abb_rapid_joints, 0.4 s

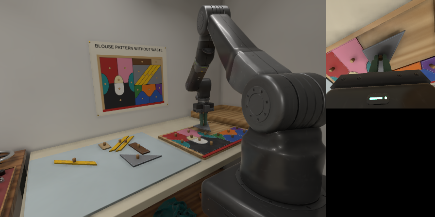R joints 25 59 67 0 54 -8, 582 -319 853, 0 0 -100, -30 -95 0, 12. Torso joints 487. Base. Camera -90 387 1128, 83 -53 -18, -55 -84 -4
MoveAbsJ [25.3,59.2,66.8,0.2,53.7,-7.9], vmax, fine, tool0;
g_MoveTo 11.7;
Set_torso [487.1];
Set_base [0.0,0.0,0.0];

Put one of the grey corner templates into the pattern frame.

MoveAbsJ [25.4,61.0,67.2,0.2,51.6,-8.0], vmax, fine, tool0;
g_MoveTo 0.0;
